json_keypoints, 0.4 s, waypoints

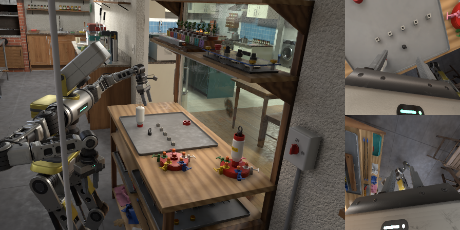R 297 -362 101, 0 0 -100, -50 -87 0, 37. L 341 427 219, 30 -4 -95, -12 -99 1, 78. Base. Camera 736 -1314 796, -12 93 -35, 99 15 5
{"right": {"points": [297.2, -361.7, 221.5, 311.4, -337.0, 101.5, 283.0, -386.2, 101.4]}, "left": {"points": [305.5, 432.1, 333.5, 335.2, 378.4, 219.4, 347.3, 475.5, 218.8]}, "base": [0.0, 0.0, 0.000]}

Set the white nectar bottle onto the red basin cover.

{"left": {"points": [234.8, 523.1, 327.4, 270.4, 473.2, 213.2, 272.7, 571.0, 213.1]}}
